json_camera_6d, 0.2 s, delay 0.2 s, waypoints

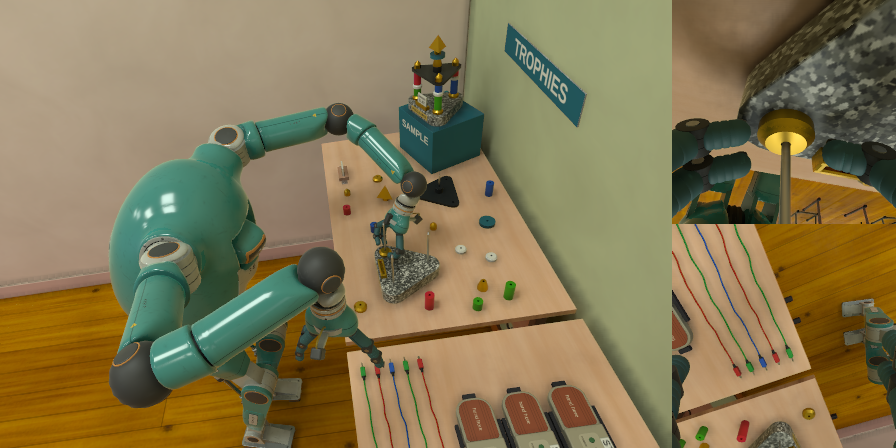R 5 242 857, 12 73 67, -96 -7 25, 126, tips 0 -75 146, 12 74 147, -12 74 147. L 146 80 1399, -29 81 52, 36 59 -72, 43, tips 0 32 130, 12 -28 130, -12 -28 131. Base. Camera 1056, -11 -74 -66
{"right": {"position": [0.005, 0.242, 0.857], "rotation": [-0.234, 0.675, -0.699, -0.965, -0.074, 0.252], "gripper": 0.126, "thumb": [0.000, -0.075, 0.146], "index": [0.012, 0.074, 0.147], "middle": [-0.012, 0.074, 0.147]}, "left": {"position": [0.146, 0.080, 1.399], "rotation": [0.886, 0.020, 0.464, 0.363, 0.592, -0.719], "gripper": 0.043, "thumb": [0.000, 0.032, 0.130], "index": [0.012, -0.028, 0.130], "middle": [-0.012, -0.028, 0.131]}, "base": [0.000, 0.000, 0.000]}

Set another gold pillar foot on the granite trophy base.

{"right": {"position": [0.005, 0.243, 0.857], "rotation": [-0.240, 0.676, -0.696, -0.963, -0.078, 0.256], "gripper": 0.126, "thumb": [0.000, -0.075, 0.146], "index": [0.012, 0.074, 0.147], "middle": [-0.012, 0.074, 0.147]}, "left": {"position": [0.137, 0.031, 1.352], "rotation": [0.886, 0.020, 0.464, 0.363, 0.592, -0.720], "gripper": 0.053, "thumb": [0.000, 0.036, 0.133], "index": [0.012, -0.034, 0.134], "middle": [-0.012, -0.035, 0.134]}, "base": [0.000, 0.000, -0.001]}
